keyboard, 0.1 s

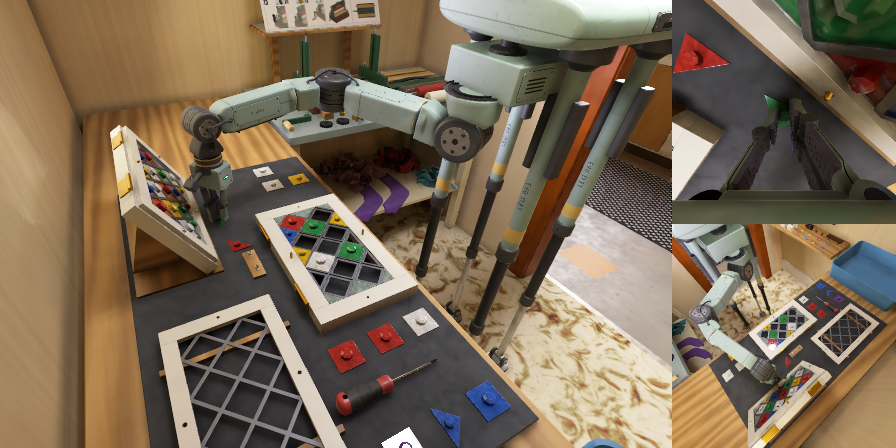R -289 587 793, 0 100 -1, -92 1 39, 13. Base. Camera 622, 2 61 79, 100 -3 0

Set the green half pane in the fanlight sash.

> d5 r11 s2 q2 x13
